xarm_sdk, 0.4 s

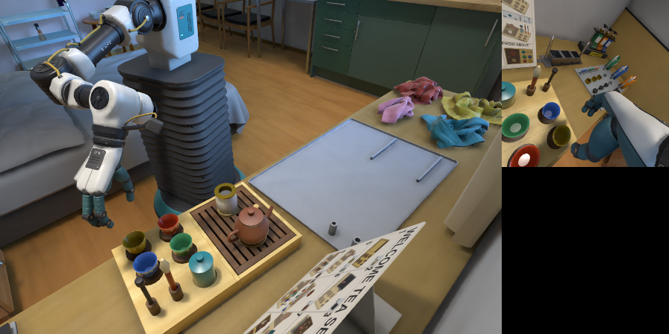R 406 -673 192, 1 0 -100, 15 -99 0, 59, tips 15 10 124, 24 84 125, 6 84 125, -10 40 66, -22 39 59. Base. Camera 868 -886 631, -40 66 -63, 87 49 -4
arm.set_servo_cartesian([406.4, -672.6, 191.7, 179.9, -0.3, 8.7])
arm.set_gripper_position(524)
arm.move_thumb(15.0, 9.8, 124.3)
arm.move_index(23.8, 83.7, 125.4)
arm.move_middle(6.0, 84.1, 125.4)
arm.move_ring(-9.8, 40.0, 65.9)
arm.move_little(-21.7, 39.3, 59.4)
base.move(0.0, 0.0, 0.0)

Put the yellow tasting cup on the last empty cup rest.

arm.set_servo_cartesian([406.3, -672.0, 208.7, 180.1, -0.3, 8.7])
arm.set_gripper_position(527)
arm.move_thumb(15.1, 9.3, 124.3)
arm.move_index(23.8, 84.4, 125.4)
arm.move_middle(5.9, 84.8, 125.4)
arm.move_little(-21.5, 39.3, 59.5)
